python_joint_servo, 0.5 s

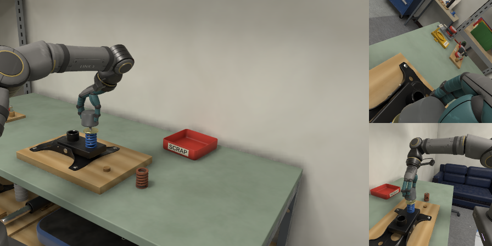R joints 144 -43 123 69 71 93 -102, 532 134 157, 0 0 -100, 7 100 0, 39, tips 13 15 104, 17 67 105, 3 67 105. Torso joints 494. Base. Camera -194 -507 493, 86 38 -34, 43 -90 7
arm.servo_j([2.508, -0.752, 2.148, 1.202, 1.247, 1.620, -1.779])
arm.gripper.move(0.039)
arm.move_thumb(0.013, 0.015, 0.104)
arm.move_index(0.017, 0.067, 0.105)
arm.move_middle(0.003, 0.067, 0.105)
torso.move(0.494)
base.move(0.000, 0.000, 0.000)

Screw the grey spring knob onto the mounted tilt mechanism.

arm.servo_j([2.502, -0.759, 2.150, 1.236, 1.251, 1.601, -1.809])
arm.gripper.move(0.024)
arm.move_thumb(0.015, 0.043, 0.095)
arm.move_index(0.017, 0.048, 0.101)
arm.move_middle(0.003, 0.057, 0.103)
